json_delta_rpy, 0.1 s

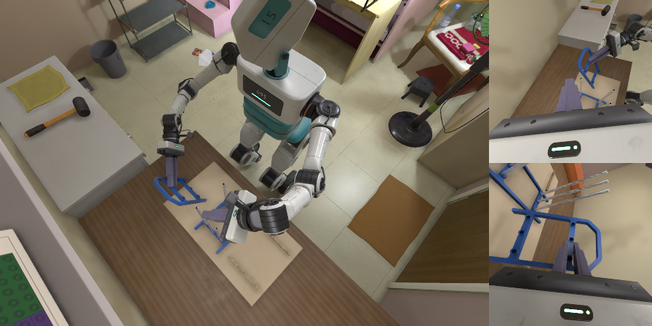R 621 -58 203, 67 67 -33, 45 -1 89, 14. L 634 193 415, 31 -63 -71, -90 -44 0, 0. Base. Camera 697 390 1162, -32 -28 -91, -67 75 1

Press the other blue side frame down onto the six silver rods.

{"right": {"position": {"x": 1.0, "y": -1.6, "z": 7.5}, "rotation": {"roll": -0.2, "pitch": -4.1, "yaw": 0.0}, "grip": 0.00}}
